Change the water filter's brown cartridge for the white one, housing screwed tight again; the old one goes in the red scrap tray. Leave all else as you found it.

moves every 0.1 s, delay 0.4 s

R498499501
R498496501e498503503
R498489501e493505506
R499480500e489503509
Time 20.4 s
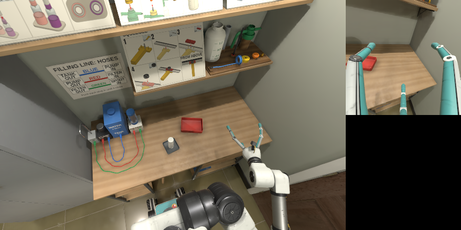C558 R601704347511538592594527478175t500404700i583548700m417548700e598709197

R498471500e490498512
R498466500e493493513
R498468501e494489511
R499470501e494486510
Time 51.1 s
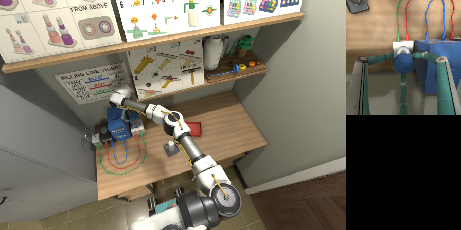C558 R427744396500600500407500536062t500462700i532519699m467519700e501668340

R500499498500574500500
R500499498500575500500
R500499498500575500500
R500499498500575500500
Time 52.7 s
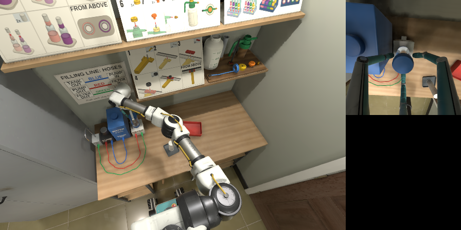C558 R427743396500600499599500485062t500462700i532519699m467519700e499673338

R500498498500498500500t500505500i496498500m505497500
R500499498500498500500t500501500i495497500m504497500
R500499498501496500500t500516496i480488494m520489494
R500499498501491500500t500531490i463478485m538478485
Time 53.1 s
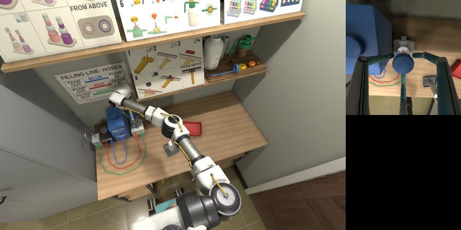C558 R427743396500600499599500484061t500463700i532518699m468519700e499673338

R500499498500473500500t500540485i453472477m549473476e499494498
R500498498500452500500t500536487i456474480m546475479
R500498498500437500500t500534489i458475482m544476481
R501498498500429500500t500532490m543476482
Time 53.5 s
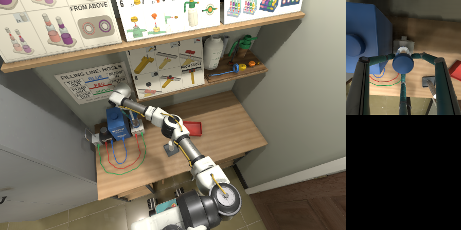C558 R427743396500600500599500487052t500467699i528516700m472516700e499673338

R501497498500427500500i459475482m543477482
R501498498500426500500m542477482e499493501
R501498498500425500500
R501497498500425500500t500531490i460476483
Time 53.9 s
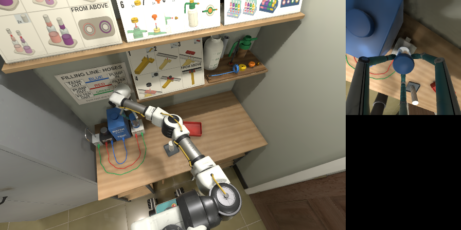C558 R427744396500600500596500527050t500469698i527516699m472516699e499672338

R500497499500425500500
R500498499500426500500
R500498498499426500500e497492499
R500498498499426500500t500532490i459476482m543477481
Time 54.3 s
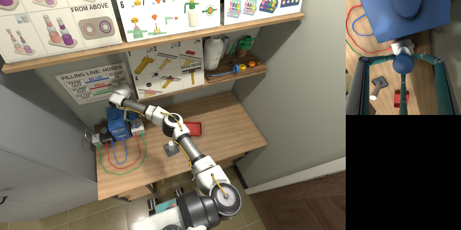C558 R427744396501600500546500589050t500469698i527516699m473516699e500671339

R500497498500425500500
R500497498500425500500
R500497498500425500500
R500498498500426499500
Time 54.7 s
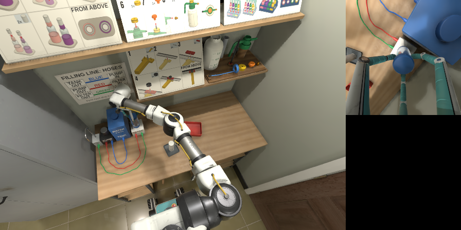C558 R427744396500600501466500594050t500469698i527516699m473516699e501670340

R500498498500426499500e494493498
R500497498500426499500
R500497498500425500500
R500497497500425500500
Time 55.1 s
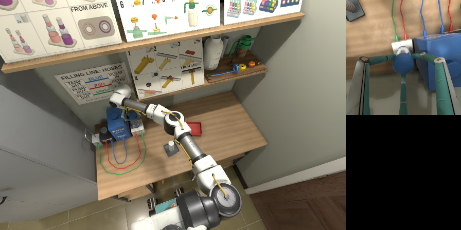C558 R427744396499600500404499529050t500469698i528516699m473516699e502668340

R500498497500425500500
R500498497500425500500
R500498497500426500500m543478482e495497497
R500497497501426500500
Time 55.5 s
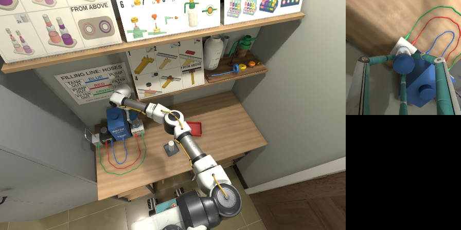C558 R427743396499600500413499450050t500469698i527516699m473516699e501667340

R500497497501425500500
R500497497501425500500m544478481
R500497497501425500500e495496498
R500498497501429500500
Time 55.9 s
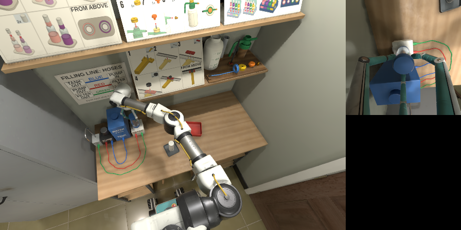C558 R427744396499600499478499402050t500469698i527516699m472516699e501667340

R501498498501448500500
R501498498
R501498498500488500500
hold
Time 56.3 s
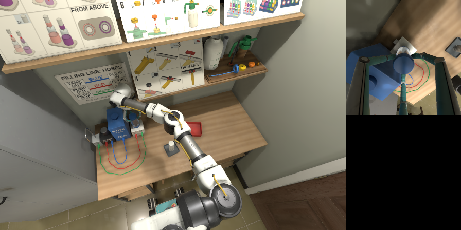C558 R427744396499600499548500412050t500469698i528516699m473516699e501666340

hold
Ri457476481
hold
Rt500516496i477487493m523488493
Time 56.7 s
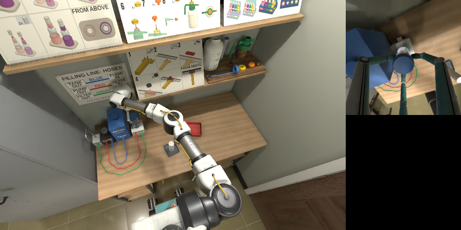C558 R427745396500600499582500442050t500469698i528516699m473516699e501667340

R501498498501501500500t500501500i500500501m500500501
R501498498500503500500t500499500i501500500m499500500
R500498498500504500500t500499500i501501500m499501500
R500498498500517500500t500499499i501501499m499501499
R500499498500537500500t500498500i502502500m499501500
R500499498501557500500t500497500i502502500m498501500
R500499498500568500500t500498500e497502498
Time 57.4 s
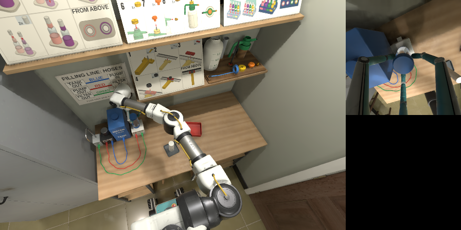C558 R427745396500600500582500442054t500467699i529516700m471517700e501667340

R500499498500573500500t500501500
R500499498500574500500t500500501i501500500m498501500
R500499497500575500500
R500499497500575500500t500498501e496503498
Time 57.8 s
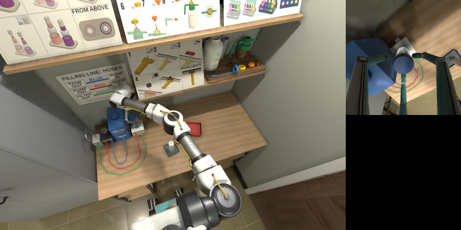C558 R427744396500600499566500425058t500465698i531518699m470518700e501667340

R499499497500575500500
R499498498500575500500
R499499497500575500500e494503498
R500499498500575500500
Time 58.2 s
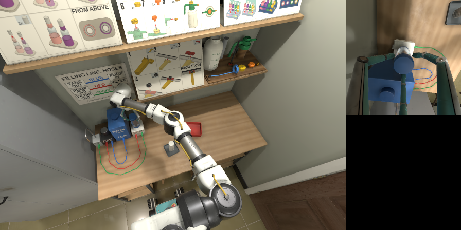C558 R427744396499600500482500402061t500464699i532518700m468519700e501668340

R500499498500575499500
R500499498500575500500e493502498
R500499497500575500500
R500499498500575500500
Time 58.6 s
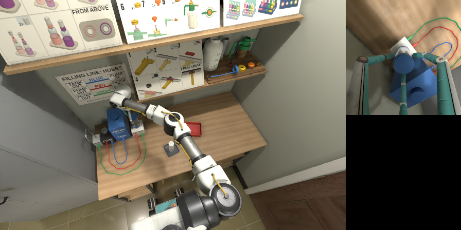C558 R426745396499600500415499447062t500463700i532518700m467519700e501670340

R501498498500575500500
R500499498500575500500e494501497
R500499498500575500500
R500499498500575500500
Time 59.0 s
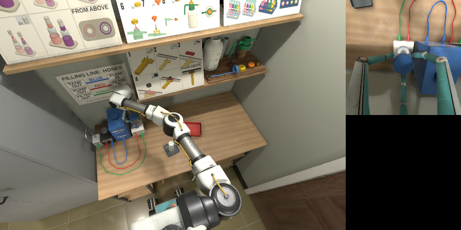C558 R426745396500600500404500527062t500463700i532518700m467519700e500670339

R500498498500575500500
R500499498500575500500
R500499498501575500500
R500499498501575500500e494504497
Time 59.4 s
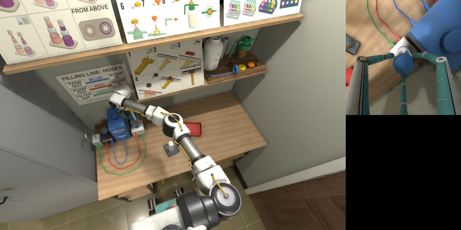C558 R427745396500600500446500584062t500463700i532518700m467519700e500671339

R500498498500562500500
R500499498500541500500
hold
hold
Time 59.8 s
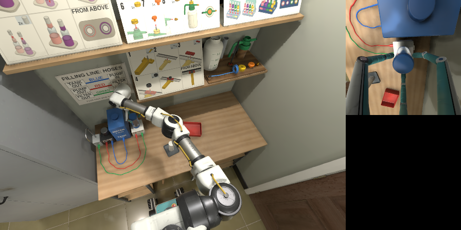C558 R427745396500600500536500593062t500463700i532518700m467519700e499673338

hold
hold
R500498498500499500500t500503500i497499500m503498500
Rt500505500i495498500m504497500
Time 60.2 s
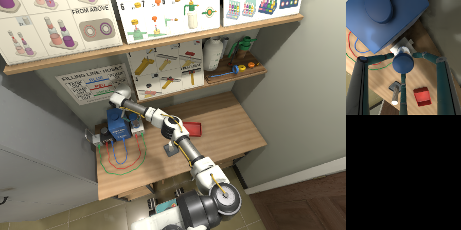C558 R427745396500600500579500561062t500463700i532518700m467519700e499675338

R500498498500498500500t500505500m504497500
Rt500505500i496497500m505497500
R500499498500496499500t500500499i500499500m501500500
R500499498501491499500t500509498i490493497m511494497
R500499498501476500500t500517496i479487494m521488494
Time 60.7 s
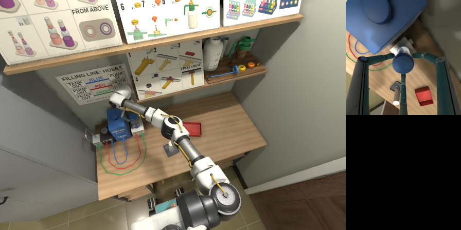C558 R427745396500600499580500560057t500465700i530518700m469518700e498675337

R500499498500459500500t500524494i471483490m529483490
R500498498500446500500
R500498498500439500500e498493502
R500498498500437500500i473483491
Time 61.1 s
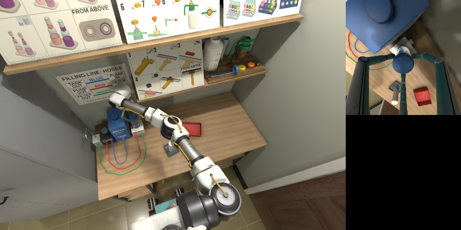C558 R427745396500600499578500562055t500466699i529517700m471517700e498674337

R500498498500436500500
R500498498500436500500
R500498498500437500500
R500498498500437500500e499493500
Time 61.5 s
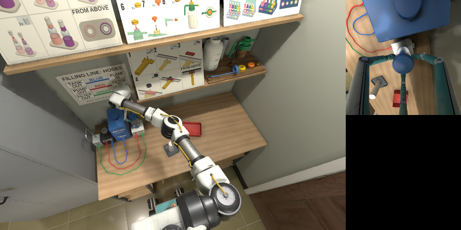C558 R427745396500600500544500590051t500468699i527517699m472516699e499674338

R500498498500440500500
R500496498500456500500
R500494498500475500500
hold
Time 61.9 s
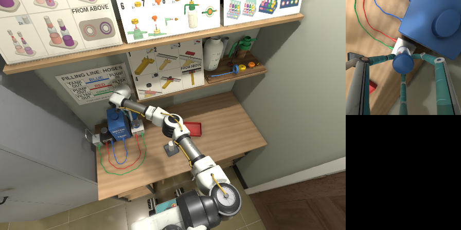C558 R427744396500600500467500594051t500468699i527516699m472516699e500672339

R500495497
hold
hold
hold
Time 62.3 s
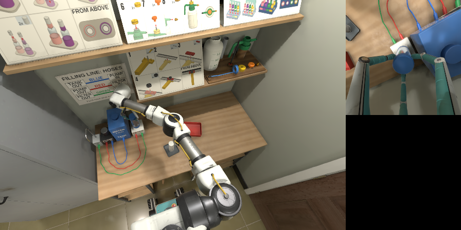C558 R427744396500600500425500566051t500468699i527516699m472516699e500671339

R500485498
R500470497
R500454498
R500445497i474484491m527481490
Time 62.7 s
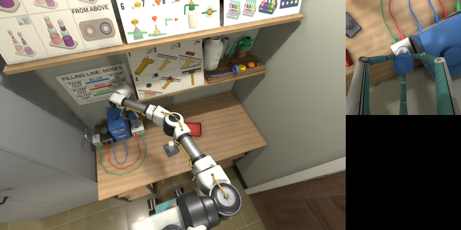C558 R427743396500600500422500562051t500468699i527516699m472516699e501670339

R500439498i474486491m526479490
R500439496i474487491m525477490
R501445489
R503455479
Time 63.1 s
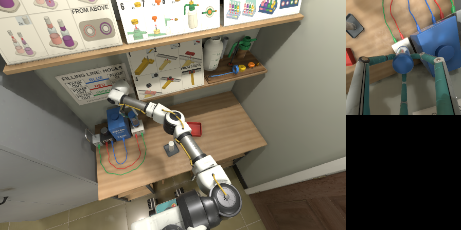C558 R427736396500600500422500563050t500468699i527514699m473519699e501667340

R507472462i476488492e529495514
R512489449e543499518
R521509442
R529525444m526477490
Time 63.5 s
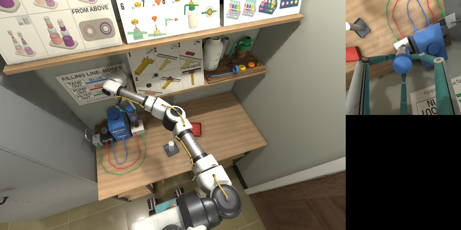C558 R427716395500600501422499563050t500468699i525514699m472518699e501658341

R535539453e554529512
R538548463e552533508
R539552471e548532505
R540555474
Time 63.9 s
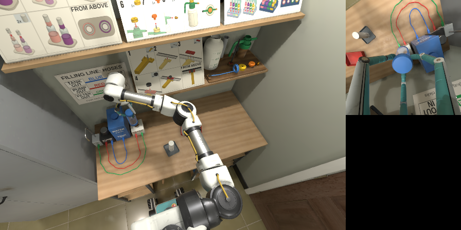C558 R431711380500600502422499562050t500468699i525515698m471517699e514656346

R540555476
R540555477
R536555479499499500500
R530554482
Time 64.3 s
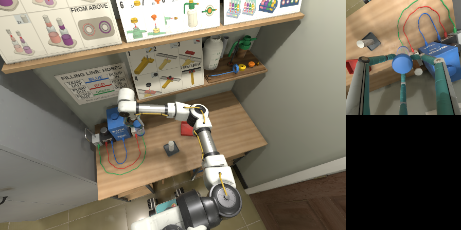C558 R443727369500600501422499563050t500468699i524515698m470517699e530666349

R522554486i478487493m527477489
R515551490
R508544493
R504534496e505514495
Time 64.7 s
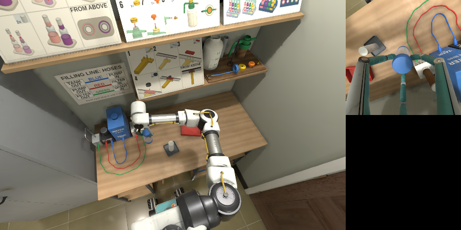C558 R454742363500600501422499562050t500468699i524515698m470517699e545677349

R502523498
R500514498t499522494i480487494
R500507498
hold
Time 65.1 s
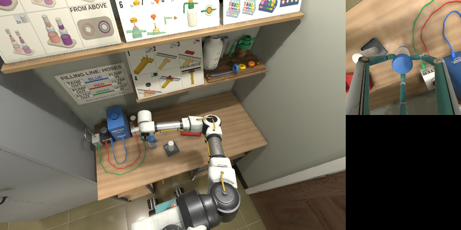C558 R460759359500600500422500562050t500468699i523515698m470516699e551686346

hold
Rt499517497i485491496m521483494
R501504499500499500500t500506499i495497499m507494499
R501503499t500499500i501500500m499500500
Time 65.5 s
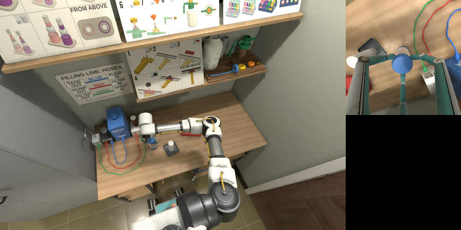C558 R460765359499600500422499562050t500467699i524515698m470516699e551688346

R501501499t500499500i501501500m499501500
R501490499t500498500i501501500m499501500
R500476500500501500500t500498500i501501500m498501500
R496459501t500497500i502501500m497501500
R491450504502499500500i502501500
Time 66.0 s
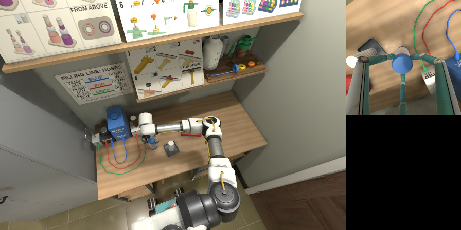C558 R460765360499600501421499561052t500466699i525515698m469516699e551688346

R479454513505494499500i502501500m499500500
R466464523508489499500i505502500m501500500
R456473532511486499500i505502501
R451478537513485500500t500499501m501501501e455480504
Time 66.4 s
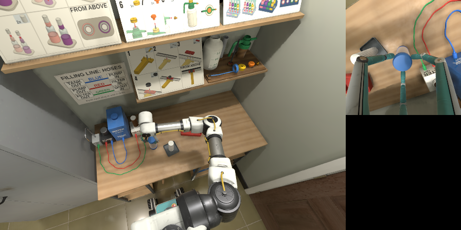C558 R460762359499600500421499562057t500464699i526517699m467518699e552686346

R451479540514484500500e457479502
R453479542514484500500i501500500m500501500
R456478545514483500500
R461479546514484500500
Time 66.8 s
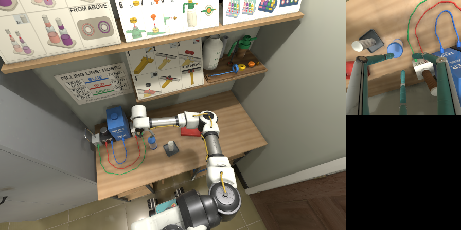C558 R451747366499600507416496554062t500462699i531519699m466518699e542679348

R467485542513486500500
R475494535511488500500
R484512523
R491527512
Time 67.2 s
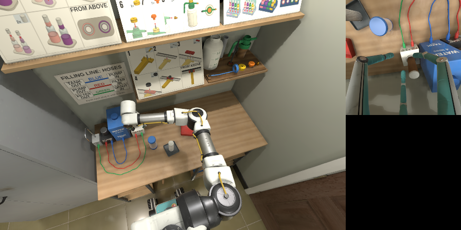C558 R438741379498598519409490540064t500461700i533519699m467519700e529672349

R496533504502498501500e497515497
R498530500
R499520499
R500513498
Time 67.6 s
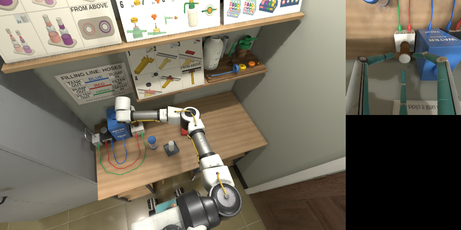C558 R428738393494595531404486524064t500461700i533519699m466519699e521670347

R500507498
hold
hold
hold
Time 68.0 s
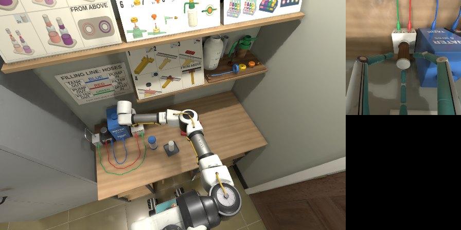C558 R426747396493594533403485521064t500461700i533519699m466519699e520674346

hold
hold
R499499499
hold
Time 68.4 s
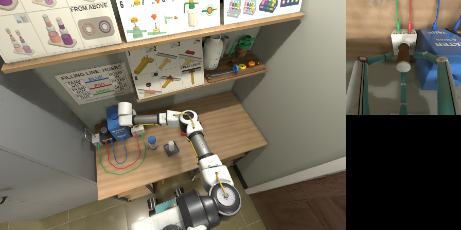C558 R426750396493594533403485521064t500461700i533519699m466519699e520675346

hold
R499498499
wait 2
Rt500505500i496497500m504498500
hold
Rt500505500i496497500m504498500
Rt500505500i496498500m504498500
Rt500505500i496498500m504497500
Rt500506500i496498500m504497500
Rt500506500i496498500m504497500
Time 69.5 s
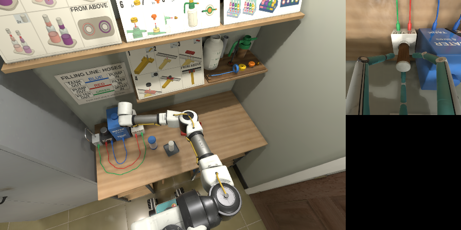C558 R426750396493594533403485521058t500465700i531517699m469518699e520675346

Rt500505500i496498500m504498500
Rt500506500i496498500m504498500
Rt500506500i496497500m504498500
Rt500503499i497498499
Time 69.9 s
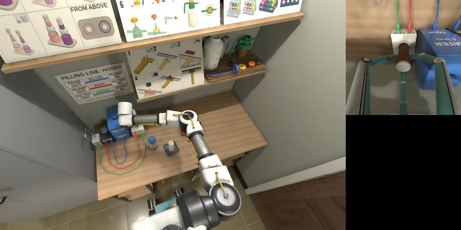C558 R426750396493594533403485521047t500471700i526515699m474515699e520675346

Rt500507497i490494497m510494497
Rt500512495i484490494m516491494
Rt500514496i482489494m518490494
R499492498i482489494
R499479498m516491495
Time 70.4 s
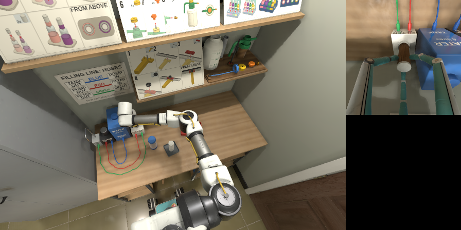C558 R426750396493594533403485521038t500477700i523514700m477513700e520675346

R501466496
R504459492
R512463480500501500500
R522475466500502499500
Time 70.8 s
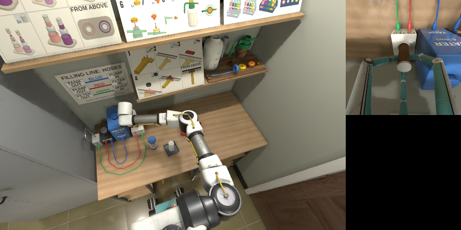C558 R426749396493594533403485521036t500478699i522513699m479512699e520675346

R536489458500503499500e540498507
R548498460
R558505471500503500500
R565509485499503500500
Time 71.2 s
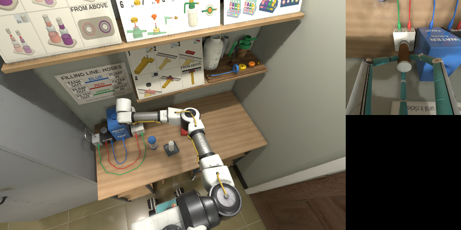C558 R428739394492594533403485521035t500478699i522513699m479512699e523670347

R568512497499504499500
R569512505e565505494
R569512508500503499500e564502491
R569513510500503499500e564501488
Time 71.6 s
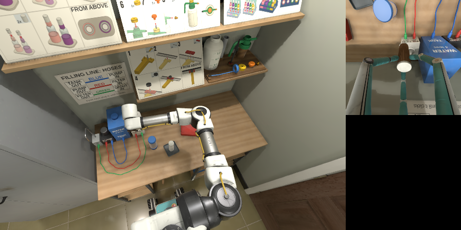C558 R439736383493594534404485523035t500478699i522513699m479512699e538671350

R569513511500503499500e564502484
R569512511499503499500e562502481
R568512511499503500500e560501478
R568512511500503500500e557499476
